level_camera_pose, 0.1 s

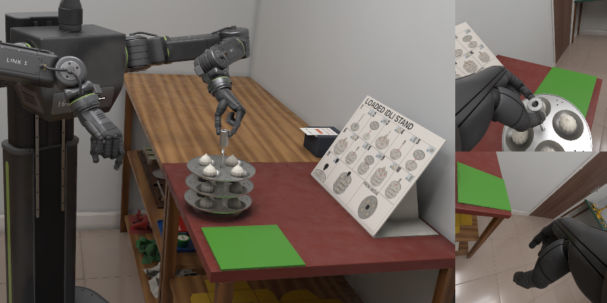R -217 498 1269, 0 100 0, 87 0 -50, 28, tips 13 11 104, 12 67 105, 5 37 62, -8 34 56, -18 33 50. L 41 489 1524, -18 88 -44, -92 0 38, 10, tips 14 -23 104, 13 -54 105, 5 -37 53, -8 -36 47, -18 -35 43. Base. Camera 703, 3 33 94, 100 -9 0
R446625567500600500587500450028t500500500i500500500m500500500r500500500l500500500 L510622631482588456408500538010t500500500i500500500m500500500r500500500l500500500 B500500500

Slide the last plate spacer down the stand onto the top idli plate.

R446625567500600500587500450029 L510624631482588456408500538000t501488497i501511497
